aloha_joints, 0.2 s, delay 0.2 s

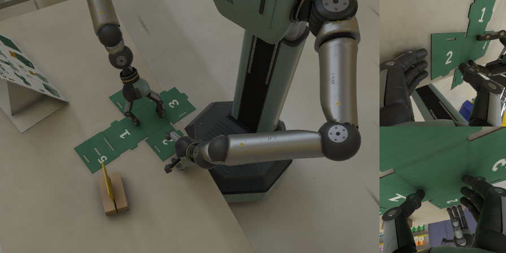R joints 92 52 -123 116 -32 -1 -7, 452 -123 25, 8 49 -87, -91 40 14, 65, tips 0 -42 145, 23 41 146, 0 40 146, -23 40 146. L joints 76 41 -100 98 -43 16 -133, 486 36 37, -11 -65 -75, -12 -74 66, 56, tips 0 39 145, 23 -35 146, 0 -35 146, -23 -35 146. Torso joints 729. Camera 937 495 1198, -40 -35 -85, -66 75 0
[1.324, 0.719, -1.745, 1.710, -0.749, 0.279, -2.324, 0.45, 0.000, 0.039, 0.145, 0.023, -0.035, 0.146, 0.000, -0.035, 0.146, -0.023, -0.035, 0.146, 1.604, 0.902, -2.147, 2.033, -0.566, -0.026, -0.117, 0.51, 0.000, -0.042, 0.145, 0.023, 0.041, 0.146, 0.000, 0.040, 0.146, -0.023, 0.040, 0.146, 0.729]

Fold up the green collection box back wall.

[1.316, 0.703, -1.744, 1.705, -0.744, 0.270, -2.317, 0.49, 0.000, 0.039, 0.145, 0.023, -0.040, 0.147, 0.000, -0.040, 0.147, -0.023, -0.040, 0.147, 1.591, 0.894, -2.150, 2.018, -0.560, -0.017, -0.121, 0.52, 0.000, -0.043, 0.145, 0.023, 0.041, 0.146, 0.000, 0.041, 0.146, -0.023, 0.041, 0.146, 0.728]
